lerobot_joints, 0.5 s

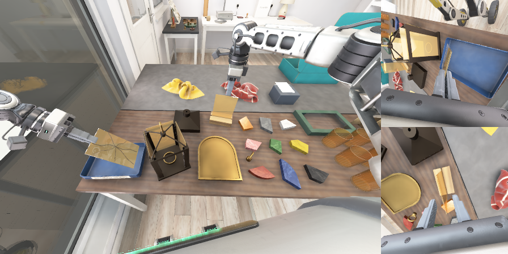R joints 95 38 -100 65 -83 84 -38, 563 -283 1008, 0 0 -100, 90 -44 0, 36. L joints 95 67 -113 91 134 -67 -2, 421 267 975, -11 -63 -77, 13 76 -64, 2. Torso joints 472. Base. Head -11 50. Camera 115 -15 1340, 62 -13 -77, -20 -98 0
{"right_j1.pos": 94.5, "right_j2.pos": 38.2, "right_j3.pos": -100.5, "right_j4.pos": 64.7, "right_j5.pos": -83.4, "right_j6.pos": 84.3, "right_j7.pos": -38.3, "right_grip.pos": 33, "left_j1.pos": 94.8, "left_j2.pos": 66.6, "left_j3.pos": -113.5, "left_j4.pos": 90.8, "left_j5.pos": 134.5, "left_j6.pos": -66.6, "left_j7.pos": -2.3, "left_grip.pos": 2, "t1.pos": 472.2, "forward.pos": 0.0, "left.pos": 0.0, "turn_left.pos": 0.0, "pan.pos": -11.5, "tilt.pos": 50.4}

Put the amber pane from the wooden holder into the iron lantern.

{"right_j1.pos": 91.5, "right_j2.pos": 37.6, "right_j3.pos": -100.9, "right_j4.pos": 63.9, "right_j5.pos": -84.4, "right_j6.pos": 81.4, "right_j7.pos": -38.0, "right_grip.pos": 33, "left_j1.pos": 94.8, "left_j2.pos": 66.7, "left_j3.pos": -113.4, "left_j4.pos": 90.8, "left_j5.pos": 134.6, "left_j6.pos": -66.7, "left_j7.pos": -2.4, "left_grip.pos": 0, "t1.pos": 472.2, "forward.pos": 0.0, "left.pos": 0.0, "turn_left.pos": 0.0, "pan.pos": -11.5, "tilt.pos": 50.4}
